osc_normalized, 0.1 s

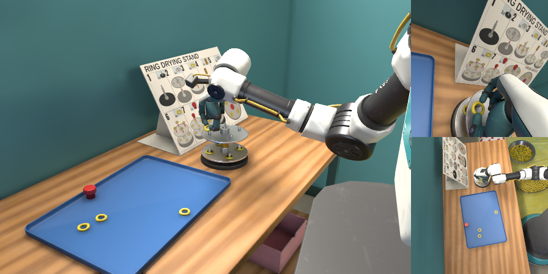R 499 -510 114, -1 1 -100, 73 -69 -1, 11, tips 17 28 107, 18 63 107, 7 45 64, -10 42 57, -21 41 52. Base. Camera 137 380 502, 36 -85 -39, -92 -39 0

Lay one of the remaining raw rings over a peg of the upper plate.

[0.009, -0.029, -0.024, -0.004, 0.006, 0.021, 1.00, 0.000, 0.000, 0.000, 0.000, 0.000, 0.000, 0.000, 0.000, 0.000, 0.000, 0.000, 0.000, 0.000, 0.000, 0.000, 0.000, 0.000, 0.000]
